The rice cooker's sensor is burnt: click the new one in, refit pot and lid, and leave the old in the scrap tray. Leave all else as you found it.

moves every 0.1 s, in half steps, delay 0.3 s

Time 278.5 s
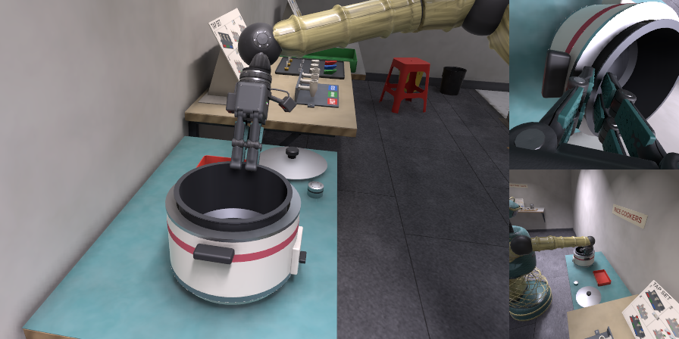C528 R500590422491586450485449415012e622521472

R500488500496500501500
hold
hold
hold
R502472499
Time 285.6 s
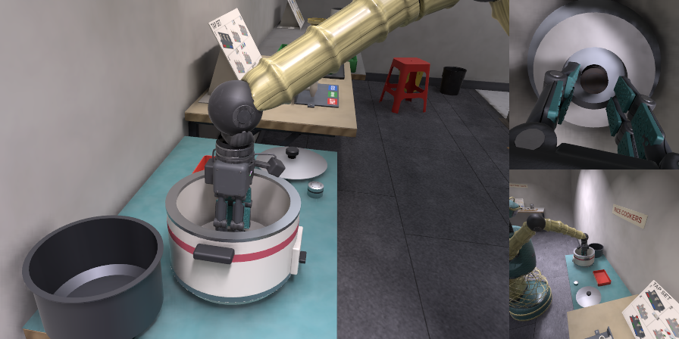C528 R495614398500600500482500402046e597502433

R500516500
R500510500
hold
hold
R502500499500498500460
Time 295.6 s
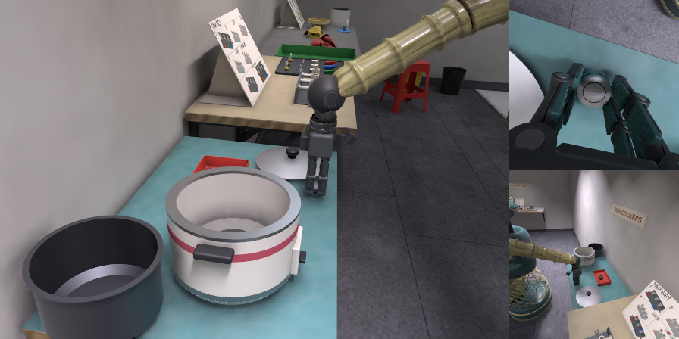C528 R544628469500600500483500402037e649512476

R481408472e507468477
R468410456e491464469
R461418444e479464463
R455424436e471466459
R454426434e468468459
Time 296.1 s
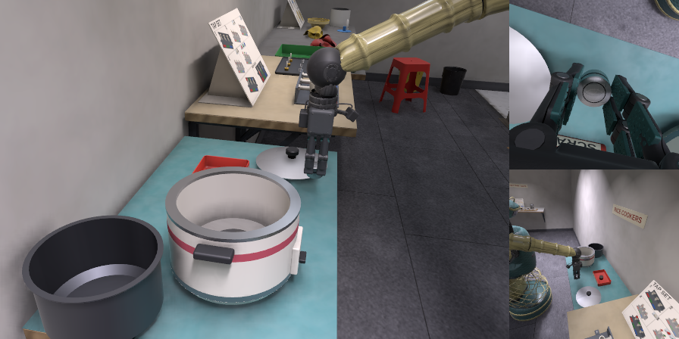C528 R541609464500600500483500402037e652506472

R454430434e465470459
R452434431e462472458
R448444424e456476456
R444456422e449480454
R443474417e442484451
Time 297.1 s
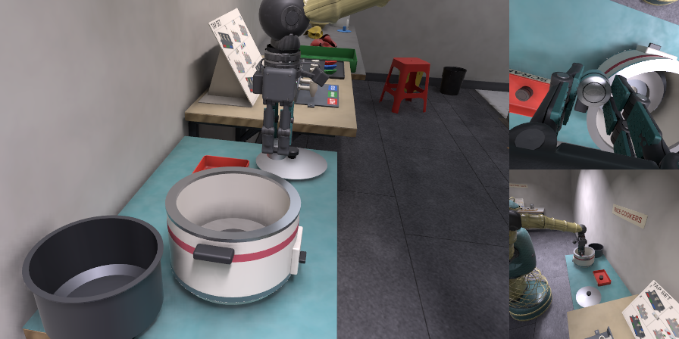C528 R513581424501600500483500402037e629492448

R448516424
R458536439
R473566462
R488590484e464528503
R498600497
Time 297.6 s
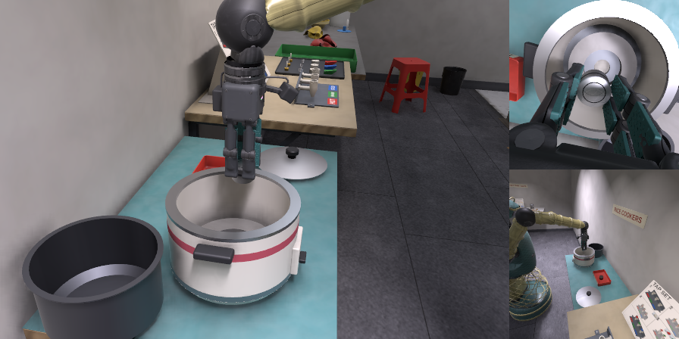C528 R498583402501600501482501402037e611492433

R501594502
R502572499
R502546499
R503524500
hold
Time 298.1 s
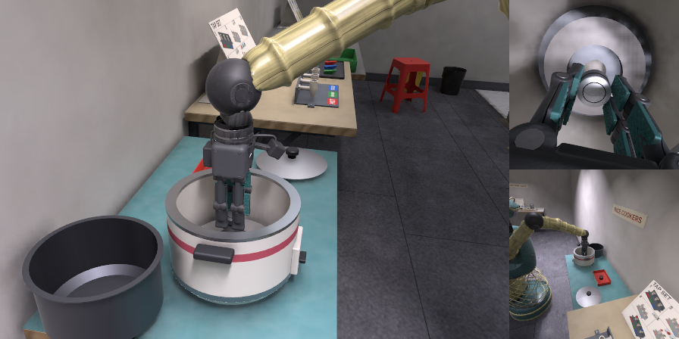C528 R495606398501600500482500402037e600499431

R500498500
hold
hold
hold
R500516500e493510508
R500534500
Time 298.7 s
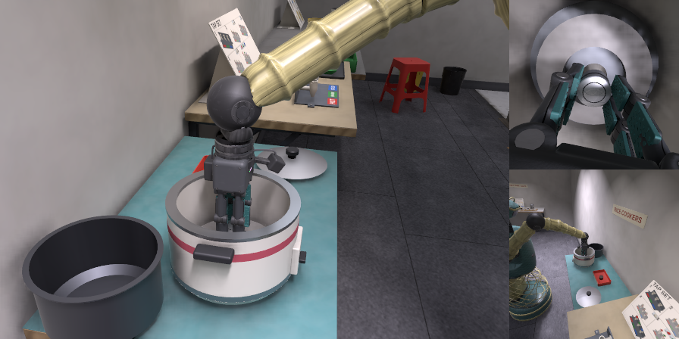C528 R495611398500600500482500402037e598500431

R500538500
R502528499
R502520499
R500518500
R500518500
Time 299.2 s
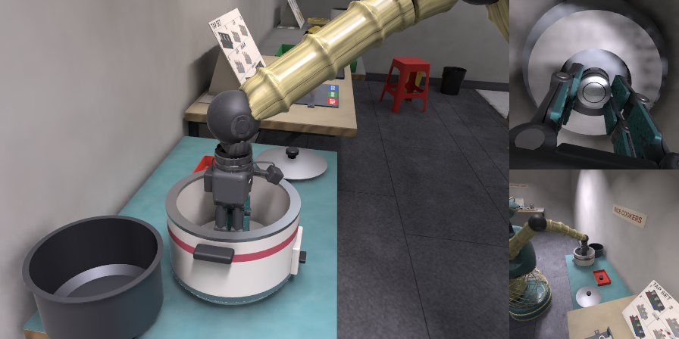C528 R495617398500600500482500402037e596503432

R500516500
R500516500
R500522500
R500524500
hold
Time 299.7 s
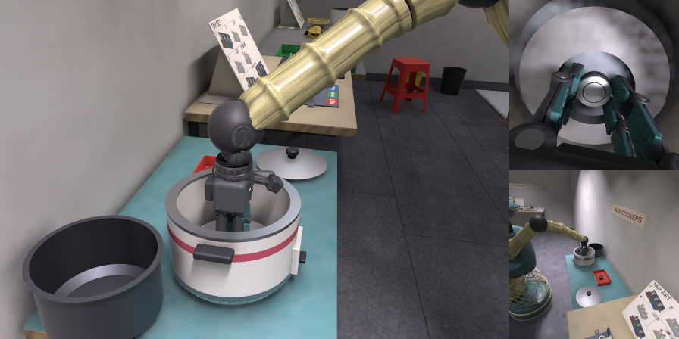C528 R495621398500600500482500402037e595504432

hold
R500516500
R500512500
R500508500
R500506500
R500504500
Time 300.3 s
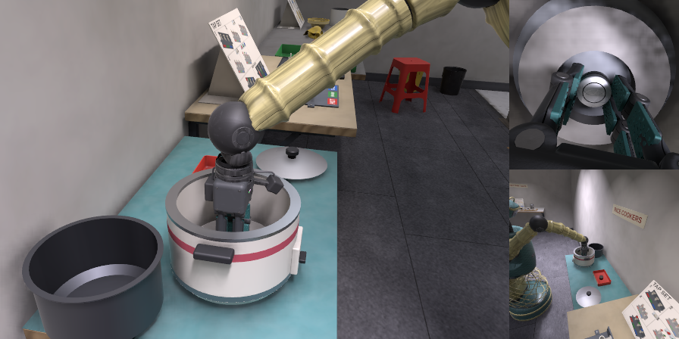C528 R495621398500600500482500402037e594504431

R500502500
R500500500
hold
R500498500e501504507
R500496500
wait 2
R500498500500500500510
R500500500500500500509
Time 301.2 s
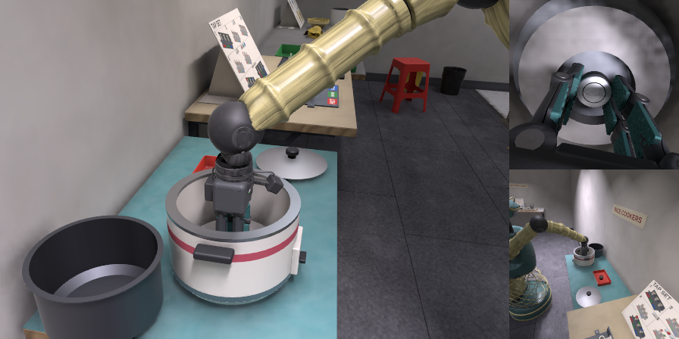C528 R495621398500600500482500402037e595504432

hold
R502498499
R502482499
R500464500
R500450500
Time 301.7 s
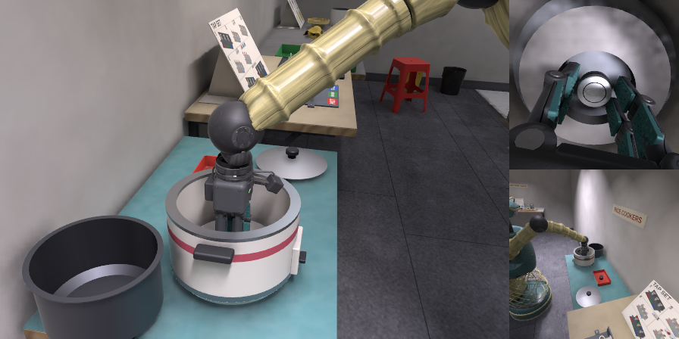C528 R495621398500600500482500402046e595504432

R499438498
R499420498e526478498
R500406500e530476499
R498400501e528474496
R492406499499500498475e519480492
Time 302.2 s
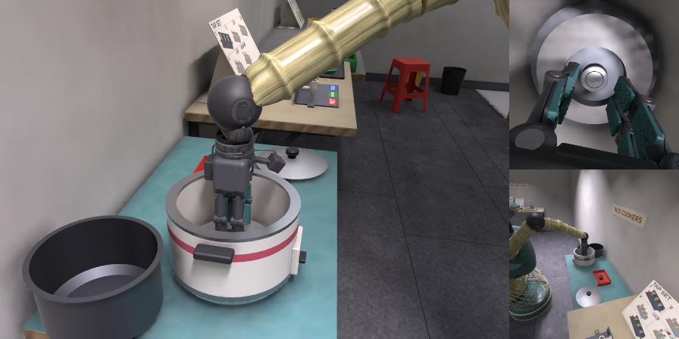C528 R495609398500600500482500402046e599500431

R473428501493500501500e502500503
R451454502484500502500
R426480506475500504500
R408500506469500506500
R398508506466500506500
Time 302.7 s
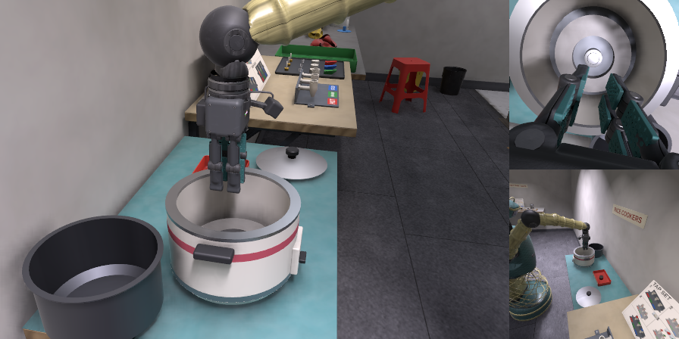C528 R491585398499600497482497402021e604495431

R397510507466500506500e430594524
R398512506466500509500e429598517
R402516505466500509500e431598506
R417526504472500506500e440592498
R437538503481502505500e452576497
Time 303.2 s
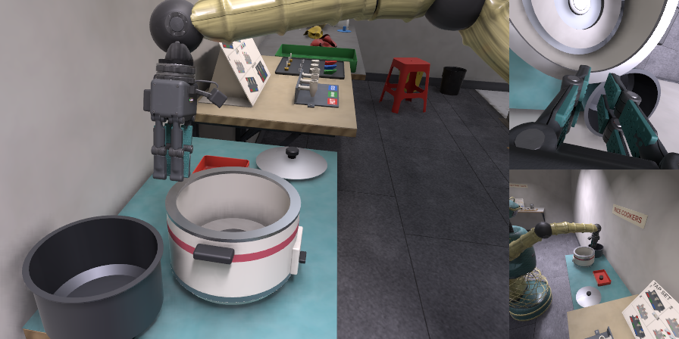C528 R466584400495595468483468407021e589514437

R463542501490502503500
R484538499
R496522498500500503500
hold
hold
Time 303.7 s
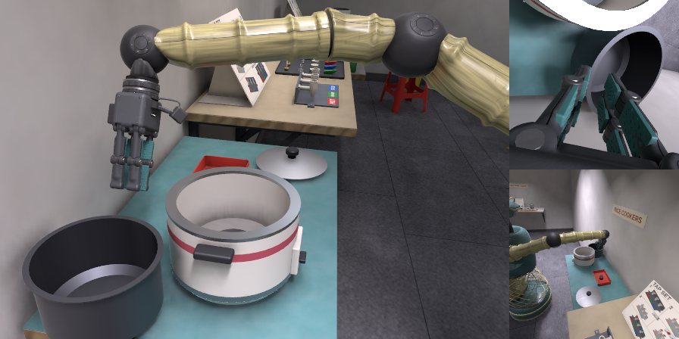C528 R449592401492587451484450415021e574536436

hold
R497522487498500501500
R496540475496500501500
R494546472
R494538476497500500500
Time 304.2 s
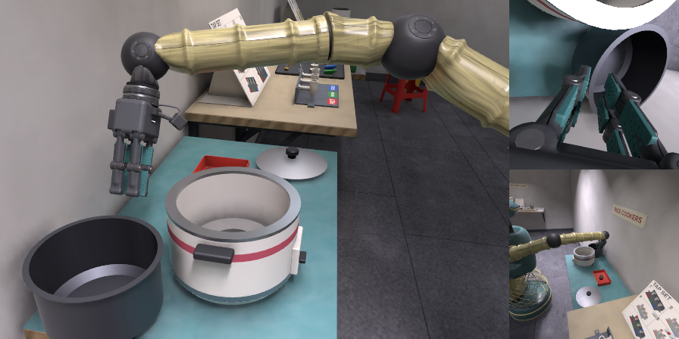C528 R449594401491587451485450415021e574537437

R497528482
R499522488
R499512493
R499504496
hold
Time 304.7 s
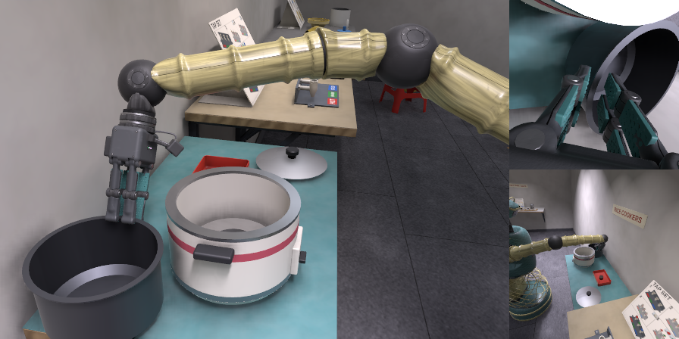C528 R448604395491585449485448416021e572541437

R500500500500500500479
hold
hold
hold
R500492500
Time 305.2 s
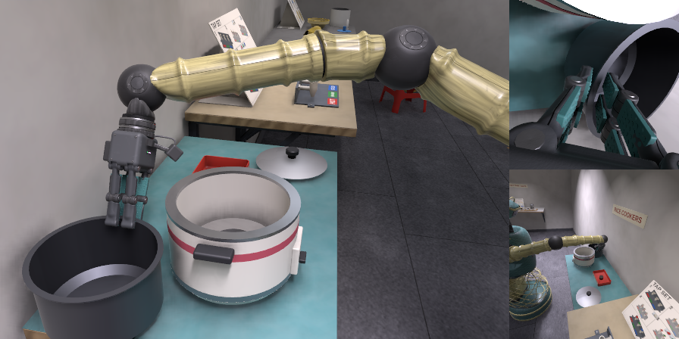C528 R448605394491585449485448416013e571542436

R500480500498500501500
R502470499496500501500
R502468499
R500476500496500501500
hold
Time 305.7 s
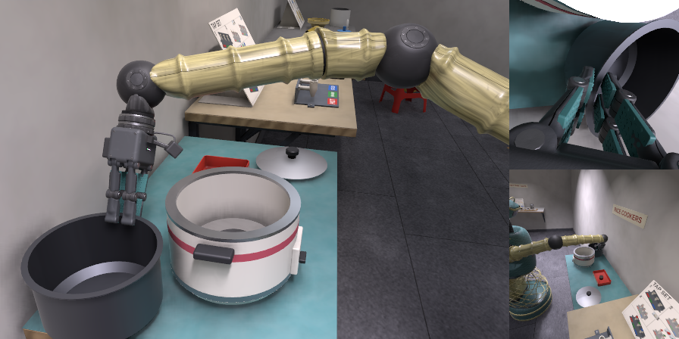C528 R448603394491585449485448416012e572541436

R500496500
hold
hold
hold
R502470499
R500438500e505484494
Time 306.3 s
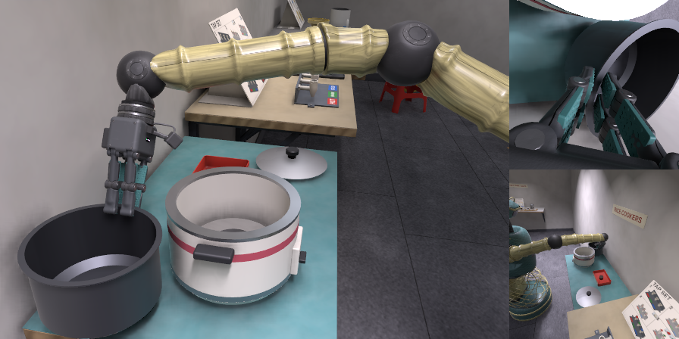C528 R447599394491584447485446417012e572540436

R500408500e506474485
R502398499500502500500e506464478
R500392497e501466472
R502392499501500502500e498470471
R509402505e505470481
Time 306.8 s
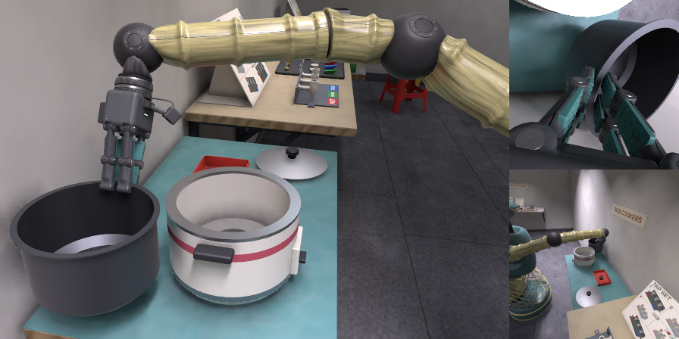C528 R448585394491584447485446417012e573536434

R525416513500500500500e520464500
R552444528e548456539
R576468540e575452571
R590484551e591456584
R597490554e595462583
